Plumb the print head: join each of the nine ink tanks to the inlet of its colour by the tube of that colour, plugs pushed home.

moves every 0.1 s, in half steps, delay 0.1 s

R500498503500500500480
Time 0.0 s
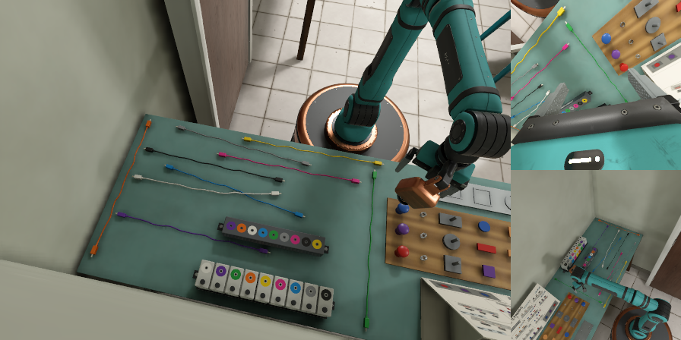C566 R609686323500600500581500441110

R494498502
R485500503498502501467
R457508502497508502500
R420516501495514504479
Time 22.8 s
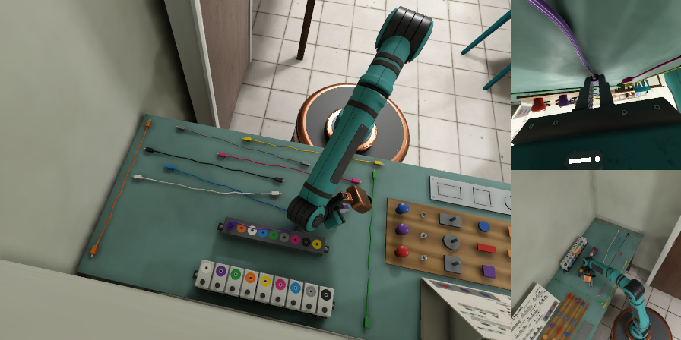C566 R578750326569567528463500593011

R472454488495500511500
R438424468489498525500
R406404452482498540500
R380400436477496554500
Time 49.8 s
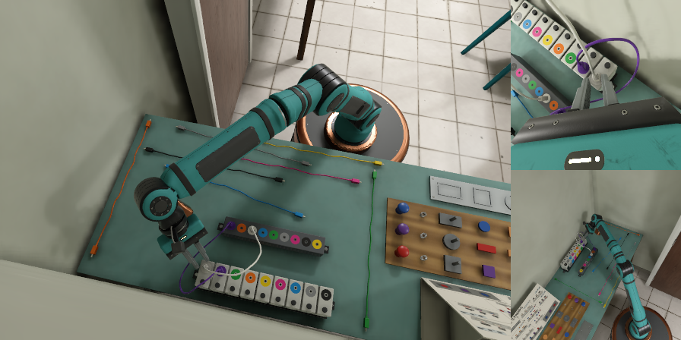C566 R467715278537579451420500440020

R474386543505504504500
R465418565510508507511
R453460593518512514500
R440500619526516519508
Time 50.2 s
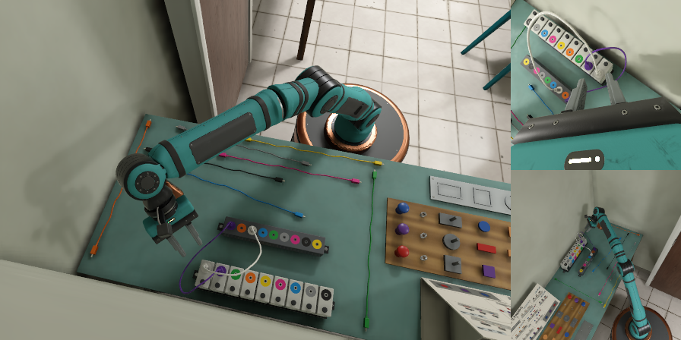C566 R462696285535581452419500441035

R433524637531520519500
R426538644535522522507
R424542648537522520500
R424544648538522522500
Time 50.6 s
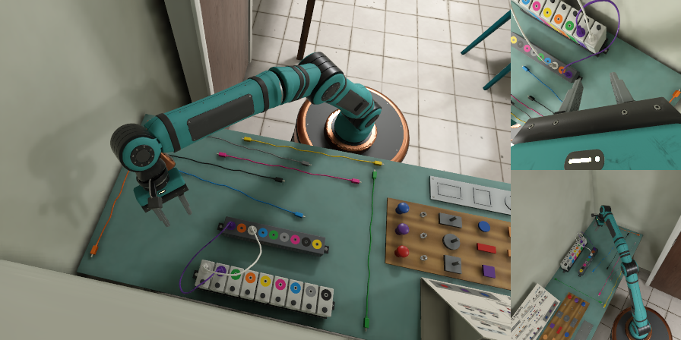C566 R452698306522590463413500450050

R425544650540522521500
R427546649540522518500
R427544649542522517500
R424544648542522517500
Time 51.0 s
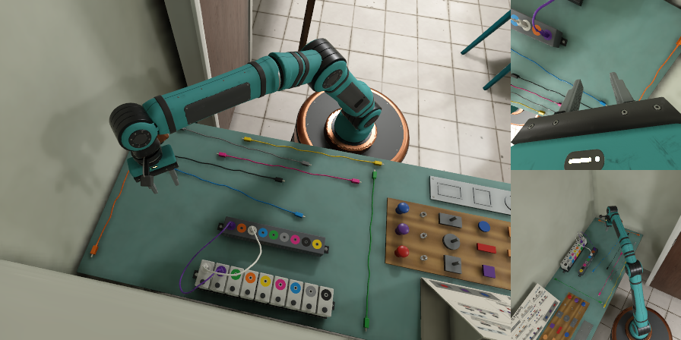C566 R439706330508598481408500462050

R424544648541522515500
R424544648542522514500
R424546648543522511500
R424546648544522510500
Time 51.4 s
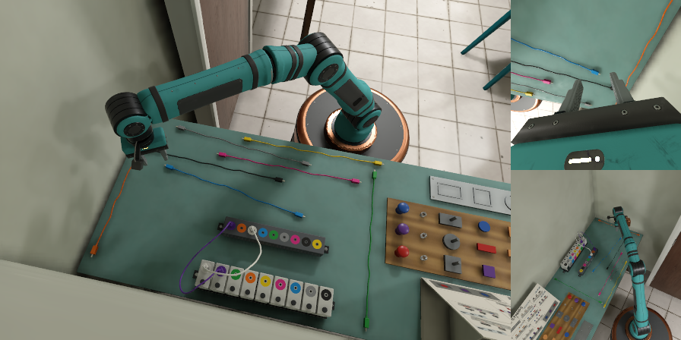C566 R428712352500600500404500472050

R424544648544522510500
R428546643541522510500
R434554634539520506500
R445556609532516504500
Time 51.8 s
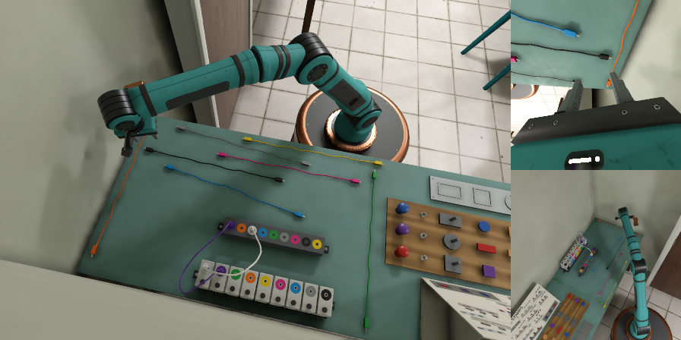C566 R414721379496596527401500486050

R463550576524510502500
R480536541514506502500
R494518519
hold
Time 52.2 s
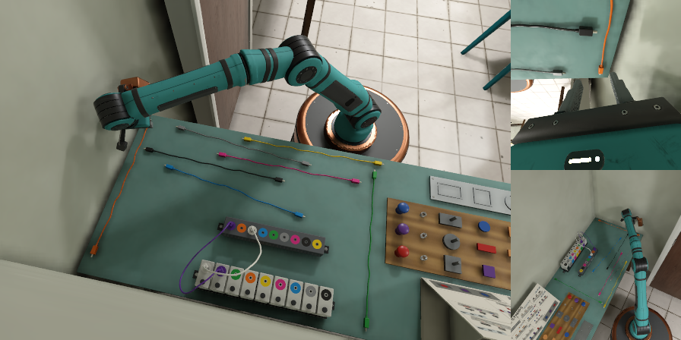C566 R406730394498591541400500494050

hold
hold
hold
R502502506506500501492
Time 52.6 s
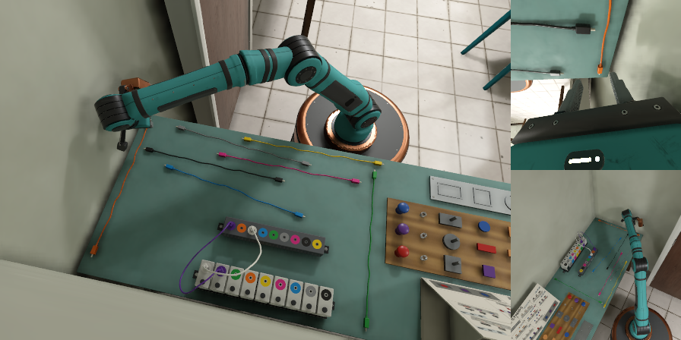C566 R406731395498591542400500494050

R501510514513500501500
R497528534533500501500
R496544552550500504500
R495558565562500504500
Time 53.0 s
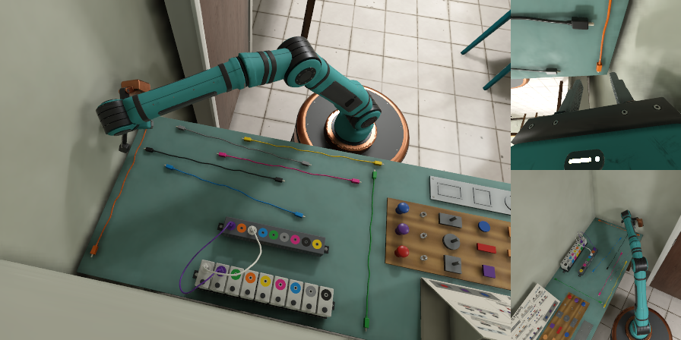C566 R406734398497586551400500494050

R495562565563500506500
R497560551550500504500
R499556530532500504500
R501544514516500501500
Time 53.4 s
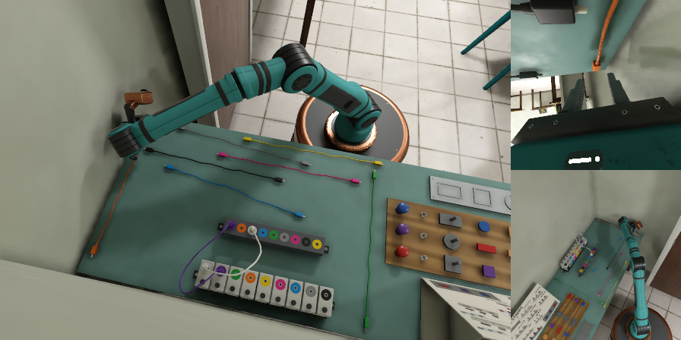C566 R405743407496567574400500495042

R504530505
R502514503
R503504500500500500460
R503500500500500500460
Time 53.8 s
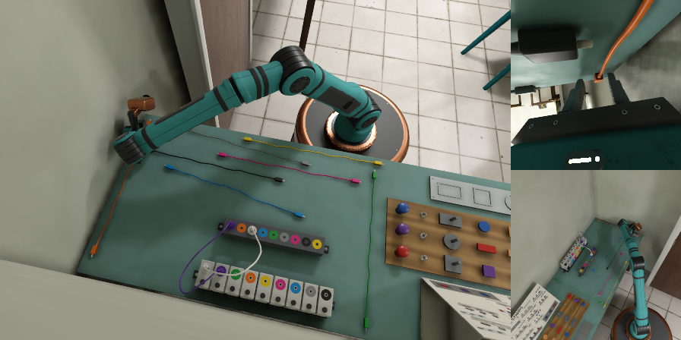C566 R405750409496562579400500495042

R503498500500500500460
hold
hold
hold
R510480490496500501500
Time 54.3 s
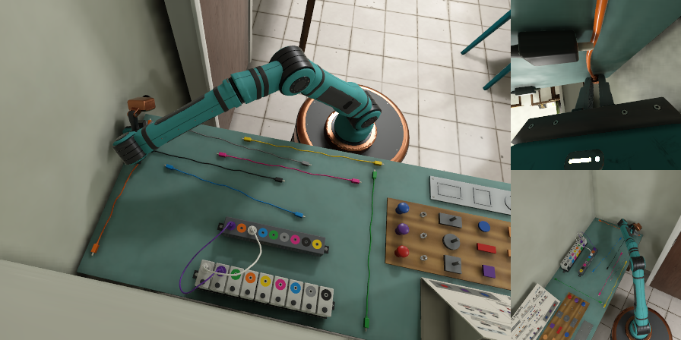C566 R405750409496562579400500495011

R522464476490498500500
R550446449477498499500
R577442425462498498500
R600448403449498497500
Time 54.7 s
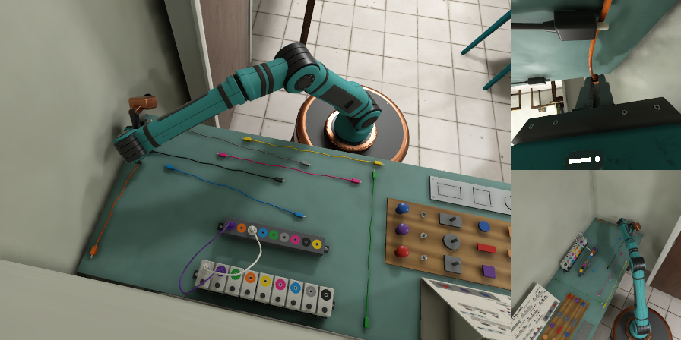C566 R409745404495567574400500494011

R617458391440498496500
R624468384437498494500
R628472383434498493500
R628474381433498492500
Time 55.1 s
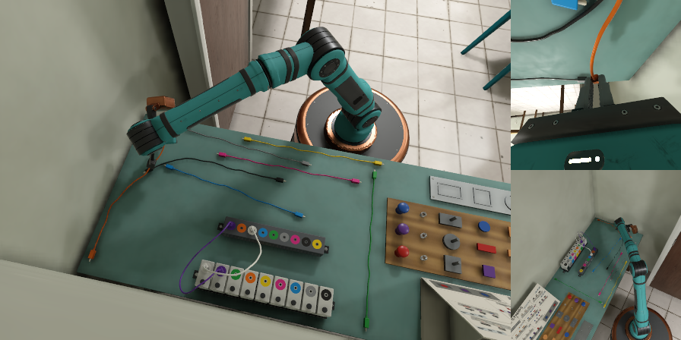C566 R427739386496587549400499492011

R630472382431498493500
R630472382433498492500
R630472382433498492500
R628474381433498492500
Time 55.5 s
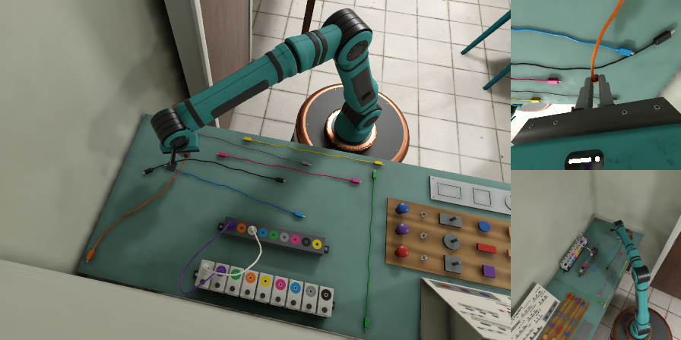C566 R448735366498599513400499491011

R628474381433498492500
R628474381431498493500
R630474379433498492500
R623482372437500491500
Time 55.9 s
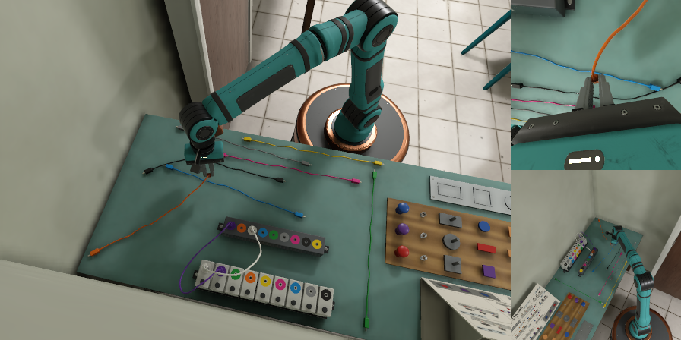C566 R469731346502597476400500490011

R613492362443500492500
R599506353452498495500
R583514352460498496500
R560520375473498497500
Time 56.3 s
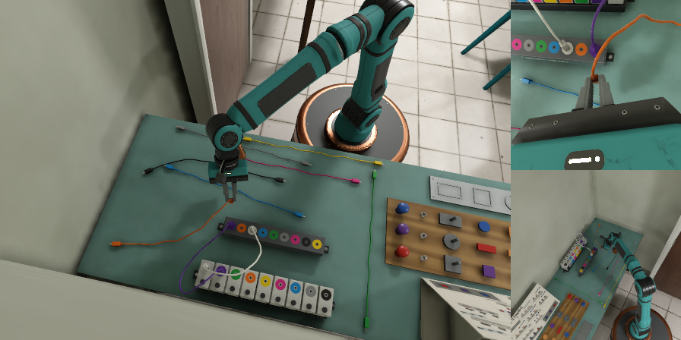C566 R486730323505585447401500490011

R539520408483500497500
R521514448
R511508477
hold
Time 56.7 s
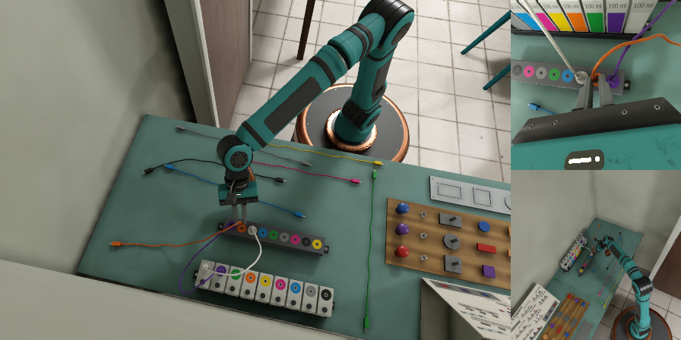C566 R492734308506579439401500490011

hold
hold
hold
R500502500496500501500
R499506498493500500500
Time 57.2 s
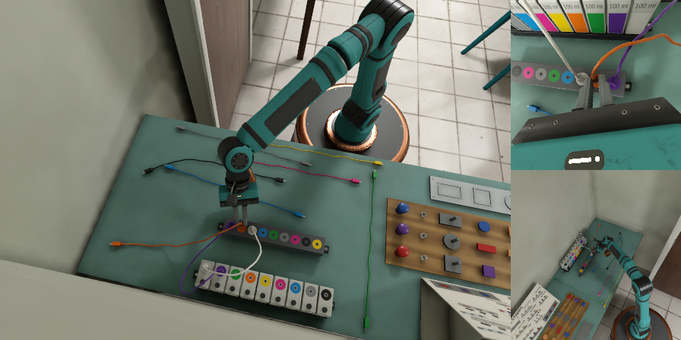C566 R493734308506579439401500490011

R499512498
R502516499
R502520499497500500500
R502522499
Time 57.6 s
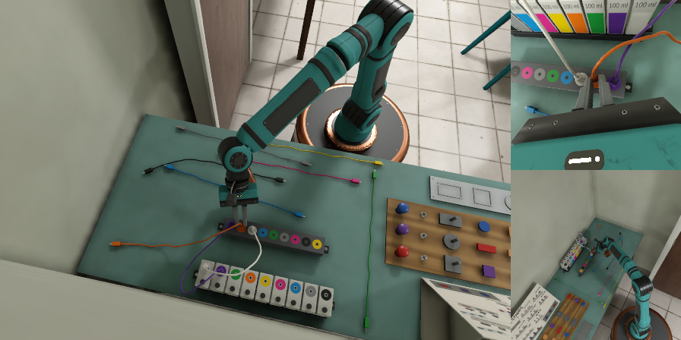C566 R492736308507577436401500490011

R502524499500500500500
R502524499
hold
hold
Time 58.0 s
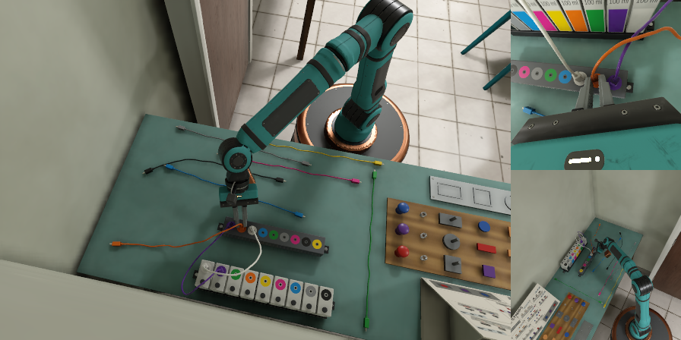C566 R492737308507576435401500489011

R502506499
R502496499
R502494499
hold
hold
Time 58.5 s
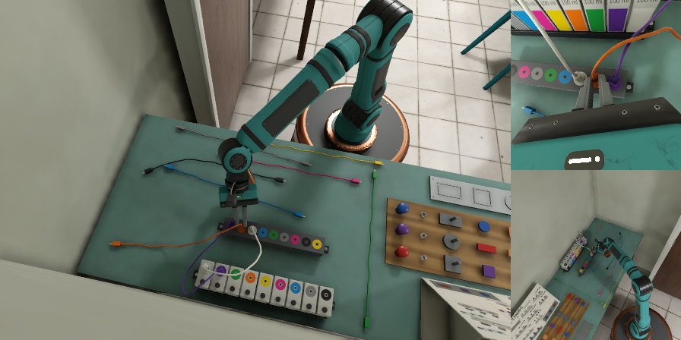C566 R492737308507577436401500489011

R500494500498500501510
R500494500498500501509
hold
hold
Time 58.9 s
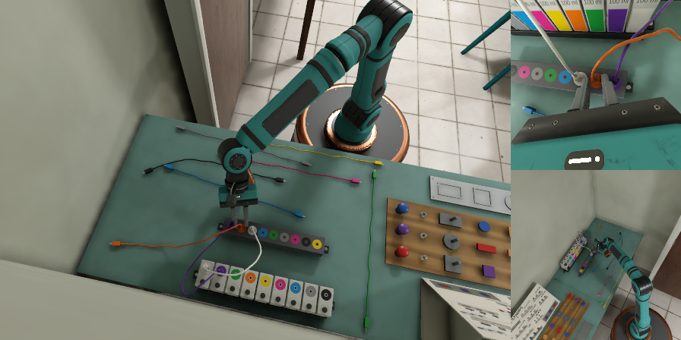C566 R492737308507577436401500489020

R502496503
R501488512
R498476531
R488446580506494501500
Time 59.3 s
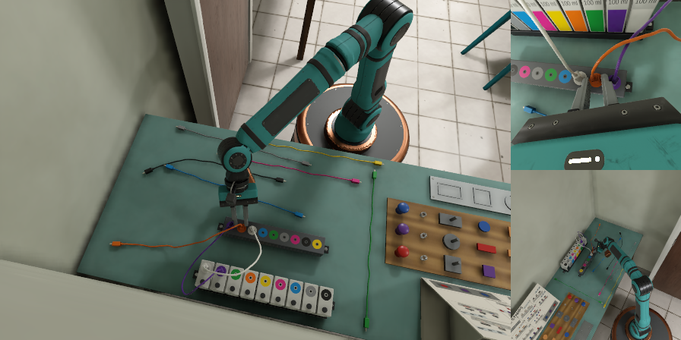C566 R492736309507577436401500489020

R472422621512486503500
R437422614525468507500
R402446573536454509500
R373482512544442513500
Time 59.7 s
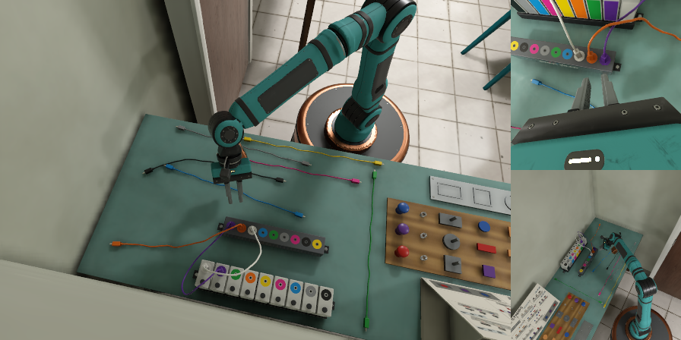C566 R486725325511582443402499479020

R360504473547438518500
R356512451546436523500
R355512442544434530507
R351514437542432534500
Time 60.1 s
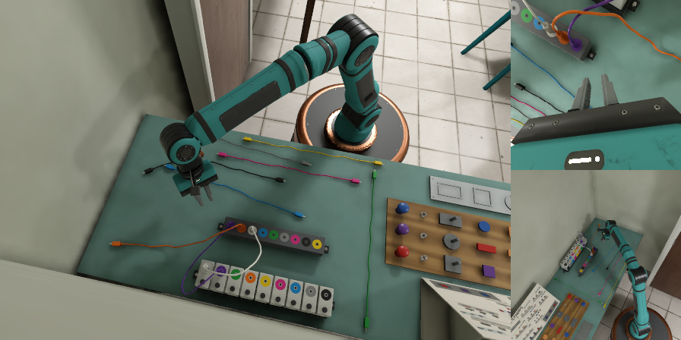C566 R463725322517594472416500446021

R347516435538432539500
R344518435536430543500
R343518433531430547500
R343516436526430550500
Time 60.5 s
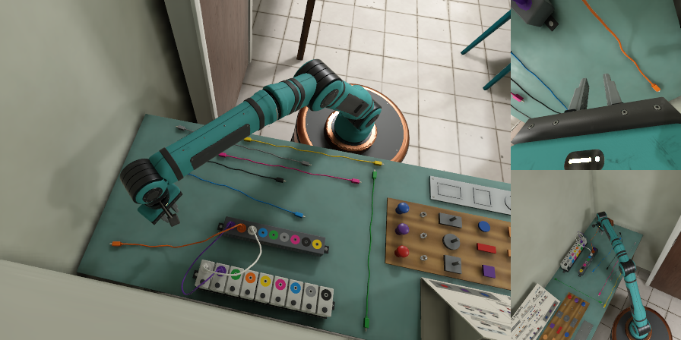C566 R437728312502600498443499418027

R343516433521430554500
R351522437516434553500
R362532442511438549500
R392536457506452540500
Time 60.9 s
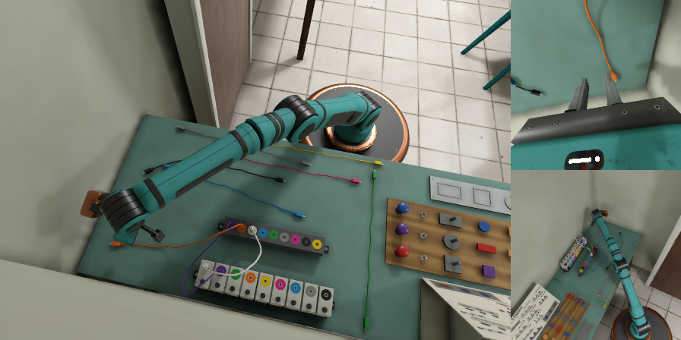C566 R411731302473596505480500402027

R427534471503468528500
R464522484500482517500
hold
R498504497
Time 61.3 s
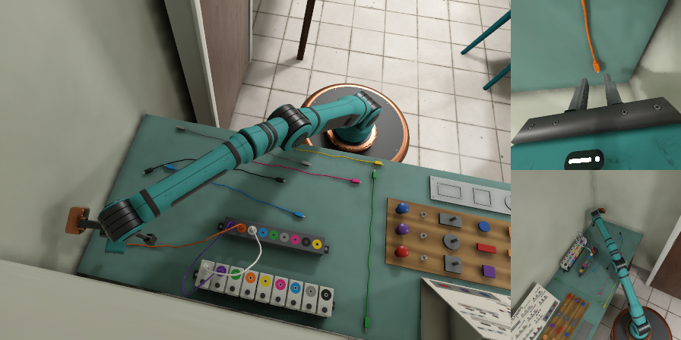C566 R399737297459591501498500400027

hold
hold
hold
R500500500500500507500
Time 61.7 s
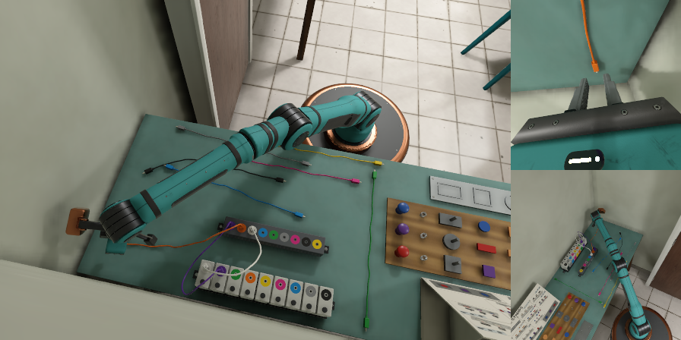C566 R399737297458591500499500400027

R497506500501500514500
R493514500500500527500
R490520503500502537500
R487528502499502547500
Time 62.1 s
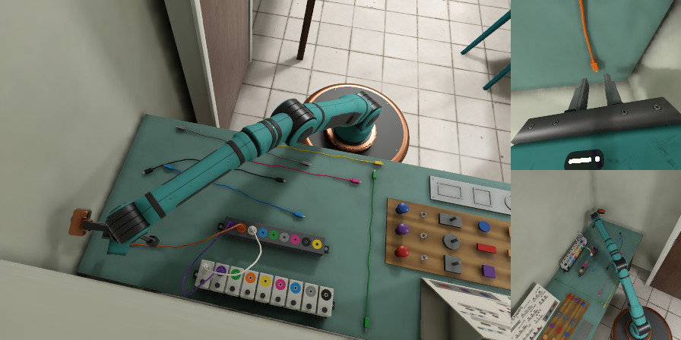C566 R397739297450586501499500400027

R487534499500500552500
R489540498499500550500
R492540499500498544500
R494536499499498530500
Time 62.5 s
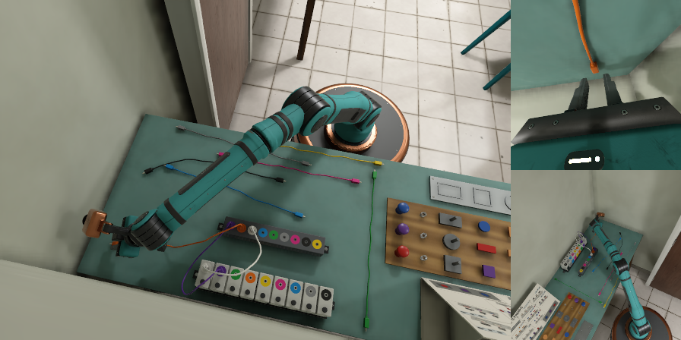C566 R395745297428569502497500400027

R499526498500498517500
R502514499
R503506500500500503472
hold
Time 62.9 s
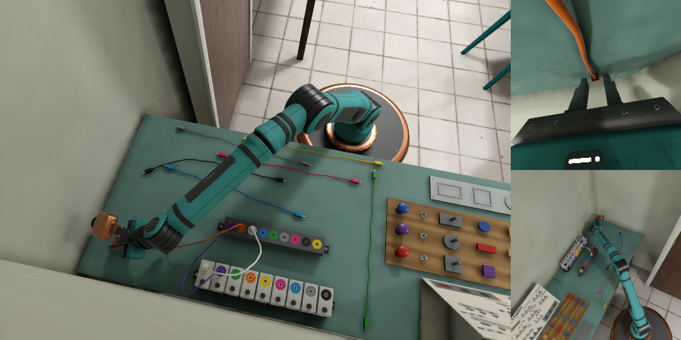C566 R394750297421562501498500400026

R503496500
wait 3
R514478499500494497500
R528458497501484494500
R554432496502462489500
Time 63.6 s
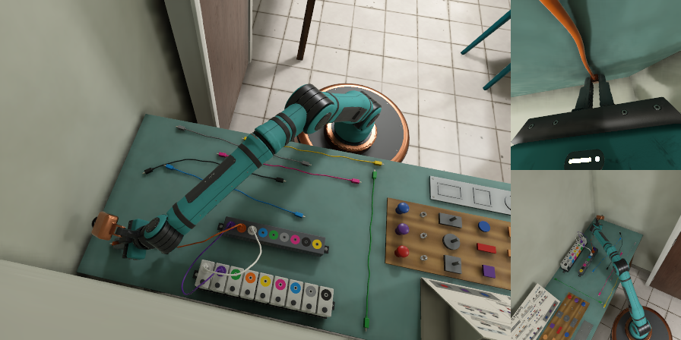C566 R394750297421561501498500400011

R577422494502442482500
R589422493504430478500
R591432493505426476500
R590444492509424479500
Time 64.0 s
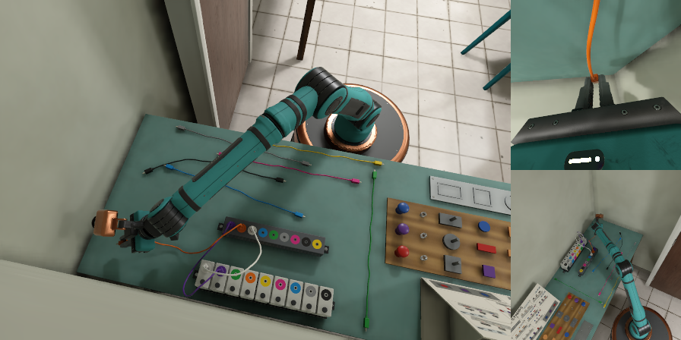C566 R405739296429568482525501403011

R591448489512422479500
R598448489515418479500
R611442487519406479500
R624434487524396478500
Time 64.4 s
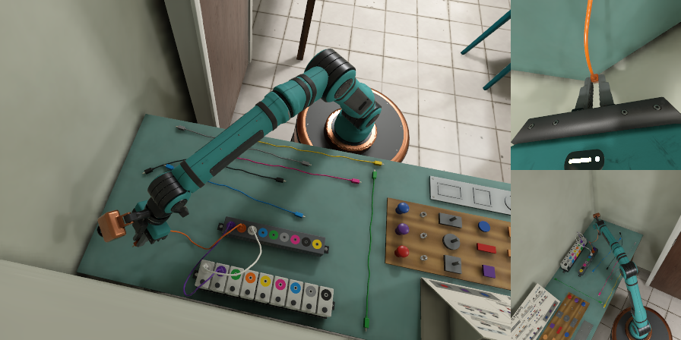C566 R419731294451578461564502423011

R634428485530386481500
R637428485533384484500
R639430484537382490500
R637430485536382496500
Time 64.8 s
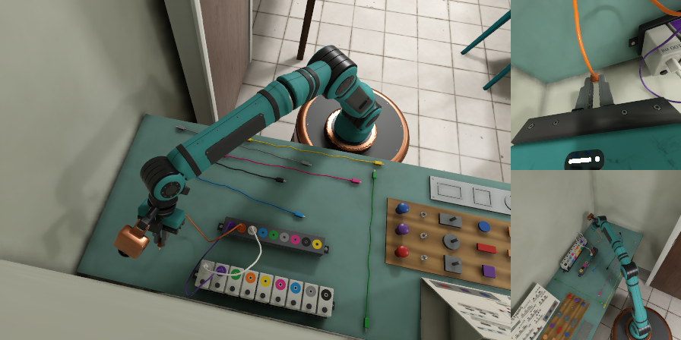C566 R437721292481587454594502466011

R638428487537382503500
R638428487536384509500
R639428488535384514500
R638428487532384521500
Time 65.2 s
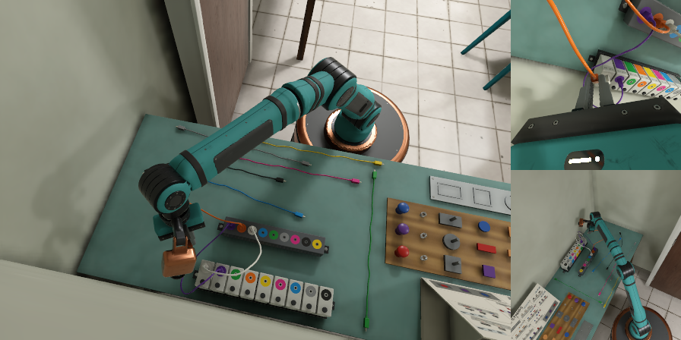C566 R462709288509596474592502540011

R639430484531384529500
R635434479528386539500
R629446471524390554500
R620462461519394568500
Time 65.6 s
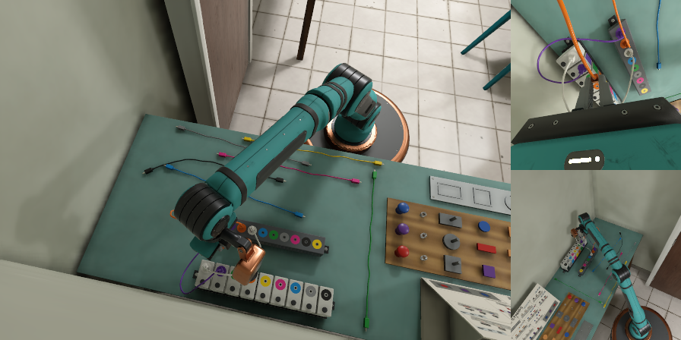C566 R484698285503600496547502588011

R605484451508402580500
R585510444499412584500
R554552444490428576500
R523590449486446559500
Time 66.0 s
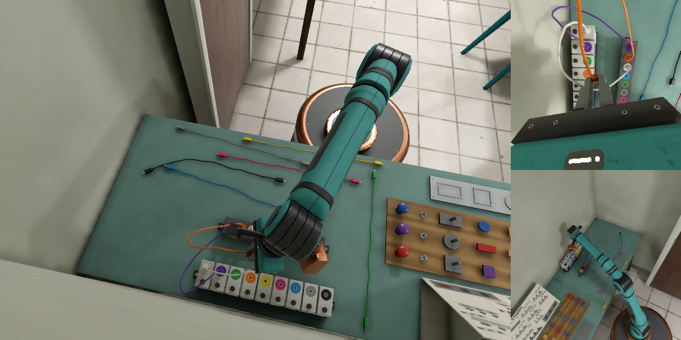C566 R502694278463593496490500600011

R492620461488468535500
R475626476
R473602487
R482568496
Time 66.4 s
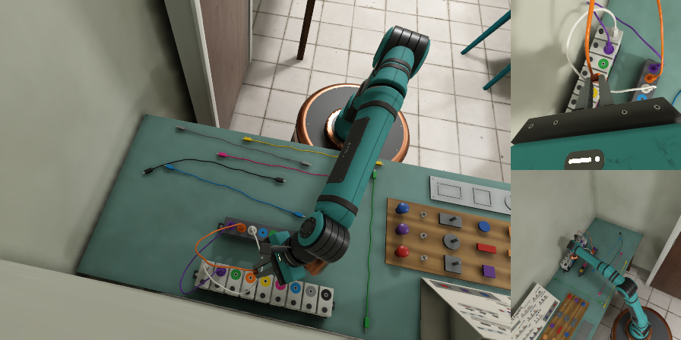C566 R503708271443580481467499594011

R493532500
R500512503500500500500
hold
hold
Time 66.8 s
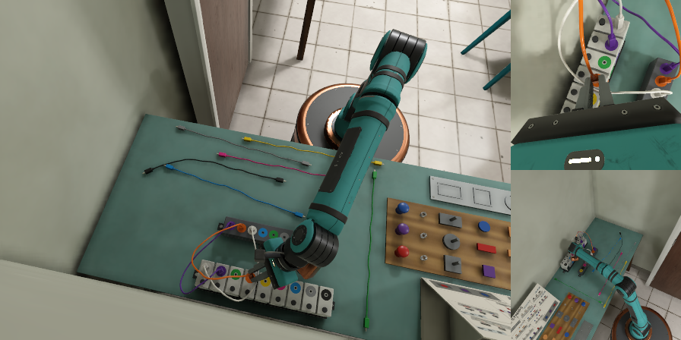C566 R501720269443579479466500594011

hold
hold
hold
R500498503
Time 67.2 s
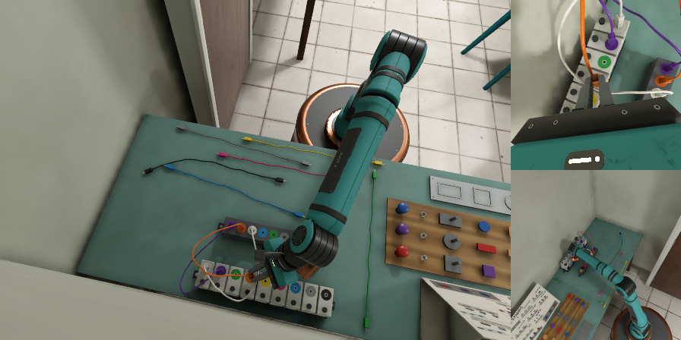C566 R501721269443579480466500594011

R498498504
hold
hold
R500496503
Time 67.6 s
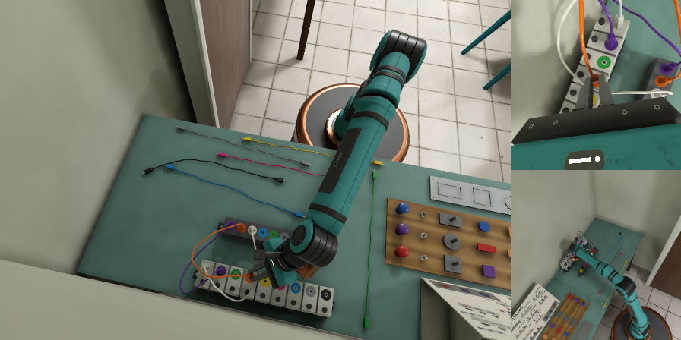C566 R500721269443579480466500594011

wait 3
R500502500
R500508497
R500514497
R500516500
